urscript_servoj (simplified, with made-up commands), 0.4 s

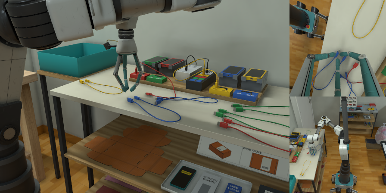R joints 110 44 -107 130 93 -78 96, 478 -107 57, 0 0 -100, 98 -21 0, 17, tips 0 -15 199, 13 7 199, -13 7 200. Torso joints 273. Base. Camera -303 -702 403, 78 51 -36, 55 -84 0
servoj([1.9133, 0.7614, -1.8731, 2.2603, 1.6215, -1.3572, 1.6781])
rq_move(231)
set_thumb([0.000, -0.015, 0.199])
set_index([0.013, 0.007, 0.199])
set_middle([-0.013, 0.007, 0.200])
set_torso([0.273])
set_base([0.000, 0.000, 0.0000])

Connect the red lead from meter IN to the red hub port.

servoj([1.9141, 0.7588, -1.8720, 2.2596, 1.6238, -1.3584, 1.6799])
rq_move(230)
set_index([0.013, 0.008, 0.200])
set_middle([-0.013, 0.008, 0.200])
set_base([0.002, -0.003, -0.0002])
